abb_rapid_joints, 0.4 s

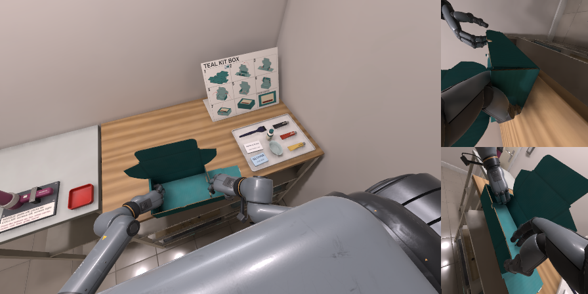R joints -18 50 -50 124 -6 -35 31, 327 -112 930, 7 5 -100, 79 61 9, 41, tips 17 18 123, 26 75 125, 6 76 125, -15 76 121. L joints -9 38 -39 105 48 -22 -89, 445 140 874, 70 -1 -72, 5 100 3, 4, tips 15 -35 123, 24 -55 124, 6 -56 124, -13 -56 121. Torso joints 871. Base. Camera 112 -27 1613, 51 -20 -84, -36 -93 0
T_ROB_R: MoveAbsJ [-17.5,49.8,-50.2,123.9,-6.0,-34.8,31.0], vmax, fine, tool0;
T_ROB_R: g_MoveTo 41.3;
T_ROB_R: Set_thumb [16.9,17.9,123.4];
T_ROB_R: Set_index [26.1,75.4,124.6];
T_ROB_R: Set_middle [5.6,76.1,124.7];
T_ROB_R: Set_ring [-15.2,76.2,121.3];
T_ROB_L: MoveAbsJ [-9.2,38.5,-38.9,104.9,47.8,-21.7,-88.6], vmax, fine, tool0;
T_ROB_L: g_MoveTo 3.7;
T_ROB_L: Set_thumb [15.4,-35.1,122.6];
T_ROB_L: Set_index [24.2,-55.0,124.1];
T_ROB_L: Set_middle [5.6,-55.5,124.3];
T_ROB_L: Set_ring [-13.4,-56.0,120.6];
Set_torso [871.1];
Set_base [0.0,0.0,0.0];

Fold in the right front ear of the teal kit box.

T_ROB_R: MoveAbsJ [-11.9,47.6,-53.3,115.8,-2.8,-30.7,28.5], vmax, fine, tool0;
T_ROB_R: g_MoveTo 41.6;
T_ROB_R: Set_thumb [17.0,18.3,123.4];
T_ROB_R: Set_index [25.8,74.8,124.6];
T_ROB_R: Set_middle [5.6,76.2,124.6];
T_ROB_R: Set_ring [-15.0,75.6,121.3];
T_ROB_L: MoveAbsJ [-8.4,39.0,-40.2,103.1,49.9,-18.9,-90.9], vmax, fine, tool0;
T_ROB_L: g_MoveTo 0.0;
T_ROB_L: Set_thumb [20.3,-60.3,111.7];
T_ROB_L: Set_index [23.3,-40.8,118.1];
T_ROB_L: Set_middle [5.6,-47.5,121.2];
T_ROB_L: Set_ring [-13.5,-53.1,120.0];
